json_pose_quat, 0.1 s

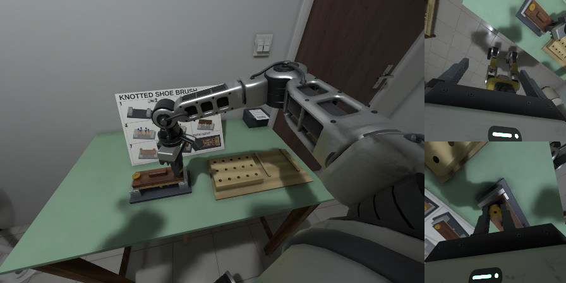R 450 -110 91, 0 0 -100, -76 65 0, 24. L 304 156 407, 0 0 -100, 0 -100 0, 110. Base. Head -31 39. Camera 113 -44 472, 67 -40 -63, -52 -86 0
{"right": {"position": [0.450, -0.110, 0.091], "rotation": [0.000, 0.421, -0.907, -0.001], "gripper": 0.024}, "left": {"position": [0.304, 0.156, 0.407], "rotation": [0.001, -1.000, -0.001, -0.001], "gripper": 0.110}, "base": [0.000, 0.000, 0.000], "head": [-0.541, 0.682]}

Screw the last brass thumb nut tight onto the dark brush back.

{"right": {"position": [0.450, -0.110, 0.089], "rotation": [0.000, 0.320, -0.947, -0.001], "gripper": 0.000}}
